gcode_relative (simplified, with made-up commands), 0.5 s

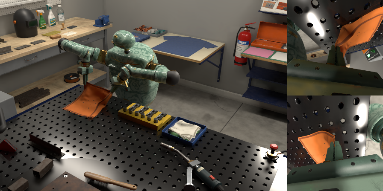R 412 -174 108, 16 5 -98, -99 0 -16, 2. L 405 69 114, 3 -59 -81, 87 -38 31, 3. Base. Camera 1786 1235 1026, -74 -49 -47, -56 83 1

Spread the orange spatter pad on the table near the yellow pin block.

T1 G91 G1 X-8.7 Y0.5 Z-16.4 A-0.2 B2.9 C-0.1 S0.0
T2 G91 G1 X-9.3 Y0.9 Z-18.2 A3.8 B-6.2 C-14.1 S0.1
